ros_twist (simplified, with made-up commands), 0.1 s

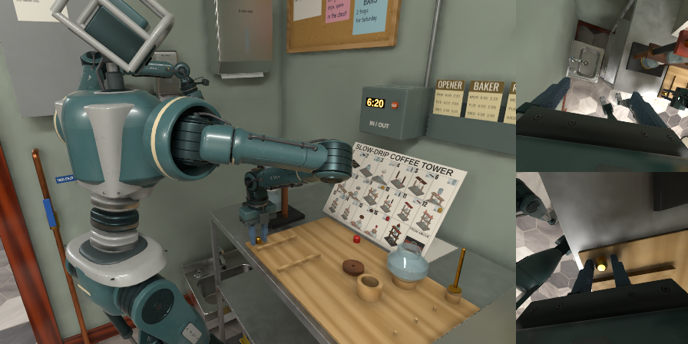R 316 -195 24, 0 0 -100, 91 -41 0, 31. L 511 226 348, 24 -19 -95, -40 -91 8, 110. Base. Camera -385 -722 566, 76 56 -33, 59 -81 -2

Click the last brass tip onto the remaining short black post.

right_twist: {linear: {x: 0.000, y: 0.000, z: 0.000}, angular: {x: 0.00, y: 0.00, z: 0.00}}
right_gripper: {position: 0.009}
left_twist: {linear: {x: 0.000, y: 0.000, z: 0.000}, angular: {x: 0.00, y: 0.00, z: 0.00}}
left_gripper: {position: 0.110}
cmd_vel: {linear: {x: 0.000, y: 0.000}, angular: {z: 0.00}}
